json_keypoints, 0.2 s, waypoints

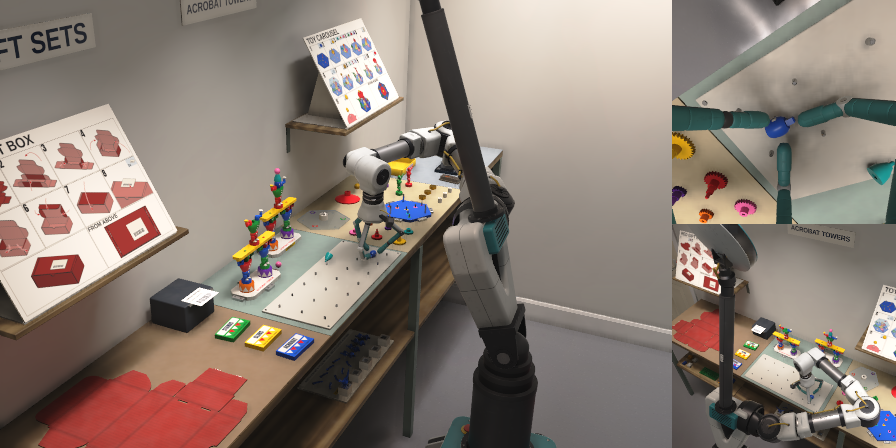R 458 -228 -5, 5 -13 -99, 89 45 -1, 31, tips 0 -22 167, 19 11 168, -19 11 167. Camera -228 1682 1002, 35 -84 -40, -92 -39 0
{"arm": {"points": [451.5, -211.5, 114.1, 434.8, -239.0, -4.3, 480.6, -216.1, -5.0], "thumb": [0.0, -22.2, 167.4], "index": [19.3, 10.8, 167.9], "middle": [-18.7, 11.0, 167.5]}}

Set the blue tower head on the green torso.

{"arm": {"points": [453.3, -213.1, 99.5, 434.3, -241.4, -18.3, 480.2, -218.5, -20.1], "thumb": [0.0, -22.5, 167.6], "index": [18.6, 10.7, 167.6], "middle": [-18.5, 11.0, 167.1]}}
